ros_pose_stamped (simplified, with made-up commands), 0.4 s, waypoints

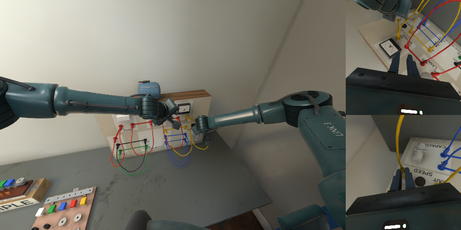R 579 -323 192, 58 -40 -71, 0 87 -49, 10. L 550 -131 342, 58 -53 -62, 0 76 -65, 19. Base. Head -14 35. Camera 115 -21 657, 79 -20 -57, -24 -97 0
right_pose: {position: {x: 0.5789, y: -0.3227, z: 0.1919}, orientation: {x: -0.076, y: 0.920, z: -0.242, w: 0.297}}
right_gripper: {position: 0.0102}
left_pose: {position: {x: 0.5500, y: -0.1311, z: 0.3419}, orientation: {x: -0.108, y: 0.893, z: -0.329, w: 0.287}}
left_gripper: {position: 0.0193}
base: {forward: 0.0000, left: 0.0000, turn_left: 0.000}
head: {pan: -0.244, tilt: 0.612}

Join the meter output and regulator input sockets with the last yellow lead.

right_pose: {position: {x: 0.5898, y: -0.3243, z: 0.1928}, orientation: {x: -0.080, y: 0.920, z: -0.241, w: 0.298}}
right_gripper: {position: 0.0000}
left_pose: {position: {x: 0.5500, y: -0.1312, z: 0.3418}, orientation: {x: -0.108, y: 0.893, z: -0.329, w: 0.287}}
base: {forward: 0.0001, left: 0.0000, turn_left: 0.000}
head: {pan: -0.246, tilt: 0.611}
